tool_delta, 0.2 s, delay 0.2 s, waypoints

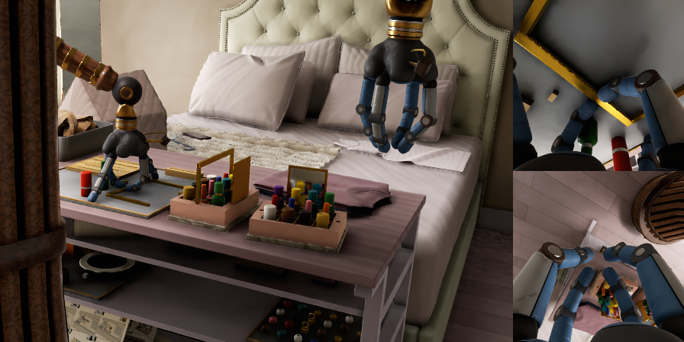R 255 227 1096, 0 100 0, -77 0 64, 27, tips 0 -24 179, 24 0 179, 0 23 179, -23 0 179. L -337 545 1709, 0 100 0, 89 0 -46, 8, tips 0 13 162, 138 0 164, 1 -14 162, -138 0 165. Base. Camera 553, 2 26 96, 100 -6 0

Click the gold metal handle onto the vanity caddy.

R495507498502502505501t500499500i500500500m500500500r500500500 L500500498499500501492t500483484i492500506m499526476r509500506 B500500500
